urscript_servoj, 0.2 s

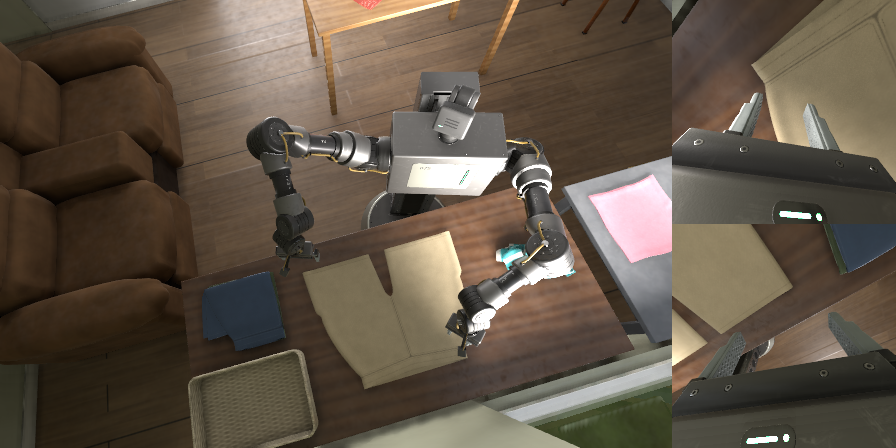R joints -20 136 9 115 -55 31 137, 419 -475 225, 0 0 -100, 0 -100 0, 110. L joints 109 1 -124 73 -62 15 -48, 643 88 101, 20 6 -98, -50 -85 -15, 55. Torso joints 625. Base. Camera 712 -255 1367, -35 -8 -93, -7 100 -7
servoj([-0.3406, 2.3672, 0.1542, 2.0088, -0.9584, 0.5388, 2.3892]) # right
rq_move(0) # right
servoj([1.8966, 0.0178, -2.1663, 1.2802, -1.0833, 0.2652, -0.8309]) # left
rq_move(127) # left
set_torso([0.625])
set_base([0.000, 0.000, 0.0000])

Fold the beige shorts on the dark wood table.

servoj([-0.3410, 2.3680, 0.1549, 2.0092, -0.9585, 0.5391, 2.3901]) # right
servoj([1.8619, 0.0201, -2.1502, 1.2170, -1.0972, 0.2405, -0.7167]) # left
rq_move(139) # left
set_base([0.000, 0.000, -0.0003])
